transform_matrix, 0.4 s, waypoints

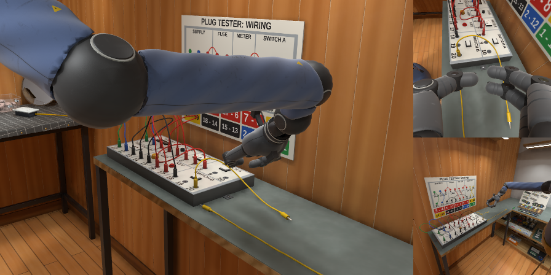R 850 -283 152, 9 76 -64, 100 -9 3, 13, tips 0 -18 159, 15 17 160, -15 17 160. Base. Camera 244 -1148 546, 47 83 -30, 87 -49 1
matrix: 0.032 0.996 0.086 0.850 0.645 -0.087 0.759 -0.283 0.764 0.031 -0.645 0.152; gripper: 0.013; thumb: 0.000 -0.018 0.159; index: 0.015 0.017 0.160; middle: -0.015 0.017 0.160
base: 0.000 0.000 0.000

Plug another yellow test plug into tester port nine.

matrix: -0.070 0.997 0.020 0.894 0.932 0.058 0.359 -0.313 0.357 0.044 -0.933 0.137; index: 0.015 0.018 0.160; middle: -0.015 0.018 0.160
